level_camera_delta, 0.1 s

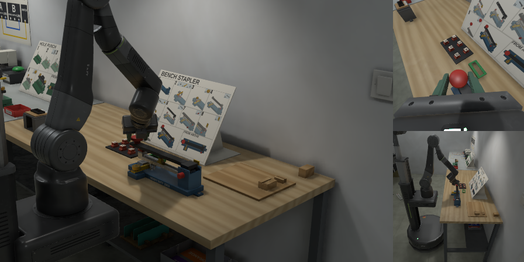R -193 555 1653, -18 71 69, 97 0 25, 45. Base. Camera 668, 1 30 95, 100 -2 0

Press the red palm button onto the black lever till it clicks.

R500501500500500500511 B500500500
